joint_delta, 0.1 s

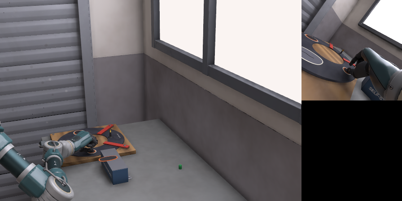R joints 41 35 -80 120 -33 -55 82, 505 70 44, 63 30 -71, 64 31 70, 0, tips 15 37 124, 16 59 125, 6 44 74, -10 40 66, -21 39 59. Torso joints 633. Base. Camera 66 -1438 783, 41 85 -33, 90 -44 -2

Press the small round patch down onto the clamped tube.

R494498500492491505506503t500497500i500500500m500499499r500500500l501500499 B500500500
